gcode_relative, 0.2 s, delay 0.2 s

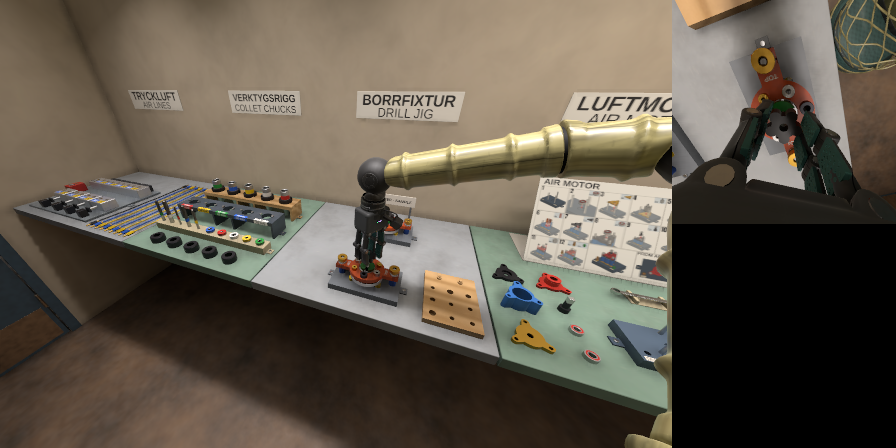R 670 -122 120, -1 0 -100, -54 84 1, 39. Base. Head -2 31. Camera 140 -4 536, 86 -4 -51, -4 -100 0

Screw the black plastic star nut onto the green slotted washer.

G91 G1 X-0.4 Y-0.5 Z-7.8 A0.0 B0.0 C0.0 S34.1
